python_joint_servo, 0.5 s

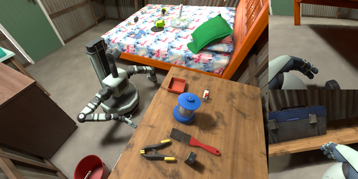R joints 100 92 62 140 12 24 -26, 437 -205 311, 30 77 -57, 93 -36 0, 81, tips 13 -31 89, 18 110 90, 3 110 90, -10 111 88. L joints 65 55 20 68 61 -4 149, 67 657 43, -20 77 -60, 97 24 -1, 48, tips 13 -9 105, 20 -70 106, 5 -70 105, -8 -34 56. Torso joints 57. Base. Camera 847 -590 1398, -46 48 -75, 80 59 -10
right.servo_j([1.754, 1.609, 1.080, 2.438, 0.215, 0.414, -0.457])
right.gripper.move(0.081)
right.move_thumb(0.013, -0.031, 0.089)
right.move_index(0.018, 0.110, 0.090)
right.move_middle(0.003, 0.110, 0.090)
right.move_ring(-0.010, 0.111, 0.088)
left.servo_j([1.133, 0.954, 0.347, 1.193, 1.064, -0.071, 2.596])
left.gripper.move(0.048)
left.move_thumb(0.013, -0.009, 0.105)
left.move_index(0.020, -0.070, 0.106)
left.move_middle(0.005, -0.070, 0.105)
left.move_ring(-0.008, -0.034, 0.056)
torso.move(0.057)
base.move(0.000, 0.000, 0.000)

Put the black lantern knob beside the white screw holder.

right.move_thumb(0.013, -0.032, 0.089)
right.move_ring(-0.010, 0.111, 0.089)
left.servo_j([1.024, 0.920, 0.353, 1.048, 1.000, -0.146, 2.556])
left.move_index(0.020, -0.069, 0.106)
left.move_middle(0.005, -0.069, 0.105)
